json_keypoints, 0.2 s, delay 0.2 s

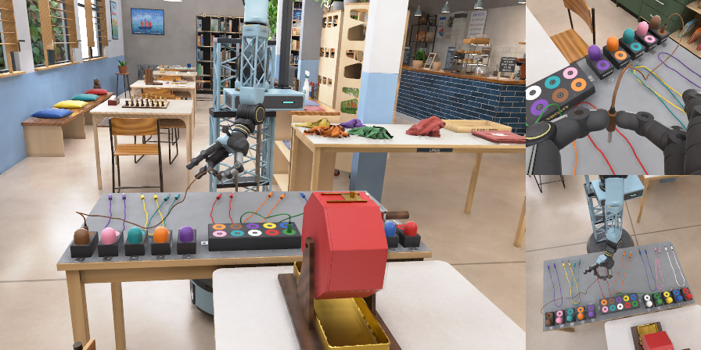R 648 -282 171, 47 -55 -69, -76 -65 1, 6, tips 0 -17 157, 30 102 174, 0 12 160, -30 97 176. Base. Camera 1984 -549 614, -91 29 -31, 30 95 4
{"arm": {"points": [591.8, -215.8, 254.3, 657.6, -273.1, 170.9, 637.9, -290.2, 171.1], "thumb": [0.0, -17.4, 157.3], "index": [30.3, 101.9, 173.6], "middle": [0.0, 12.0, 159.8], "ring": [-30.3, 97.0, 175.8]}, "base": [0.0, 0.0, 0.000]}

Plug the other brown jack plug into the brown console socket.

{"arm": {"points": [620.8, -194.9, 258.5, 698.5, -260.6, 194.0, 684.1, -274.5, 194.0], "thumb": [0.0, -10.7, 153.9], "index": [30.3, 101.5, 173.8], "middle": [0.0, 1.2, 154.3], "ring": [-30.3, 97.4, 175.7]}}
